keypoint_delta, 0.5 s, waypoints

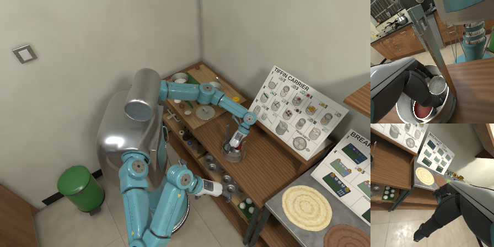R 28 895 389, 0 100 0, 100 0 -5, 96, tips 15 -12 123, 21 106 124, 4 106 125. L 159 1164 803, -24 96 13, 47 0 89, 37, tips 15 -10 124, 15 -81 126, 6 -43 67. Base. Camera 1947, -6 75 65, 100 9 0

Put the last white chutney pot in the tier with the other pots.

R500500500500500500500501500t500500500i500500500 L501478499501501505497501497t500499500i500498500m500500507 B500500500
